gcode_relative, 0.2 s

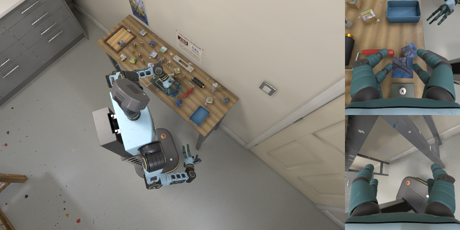R 300 -174 692, 33 77 -54, 36 -63 -69, 112, tips 19 -66 131, 19 66 131, -19 66 131, -19 -66 131. L 336 230 905, 33 -62 -71, -88 -47 0, 57, tips 19 36 131, 19 -37 131, -19 -29 132, -19 30 132. Base. Camera 167 -397 2324, 6 32 -95, 94 -33 -5

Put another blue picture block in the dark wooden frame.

T2 G91 G1 X0.4 Y-0.6 Z-0.2 A0.0 B0.0 C0.0 S57.4
